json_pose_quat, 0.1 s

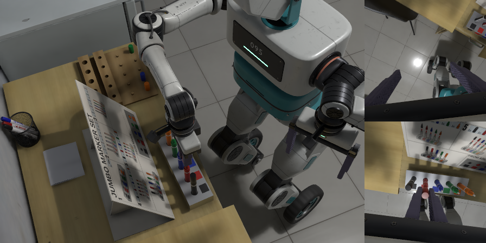R 457 58 178, 0 0 -100, -25 -97 0, 17. L 249 330 306, 0 0 -100, 33 -94 0, 128. Base. Camera 820 625 1398, -30 -46 -84, -79 61 -6
{"right": {"position": [0.457, 0.058, 0.178], "rotation": [0.001, 0.992, -0.126, 0.001], "gripper": 0.017}, "left": {"position": [0.249, 0.330, 0.306], "rotation": [0.002, 0.986, 0.168, 0.001], "gripper": 0.128}, "base": [0.000, 0.000, 0.000]}

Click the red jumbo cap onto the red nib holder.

{"right": {"position": [0.457, 0.058, 0.168], "rotation": [0.001, 0.992, -0.125, 0.001], "gripper": 0.000}}
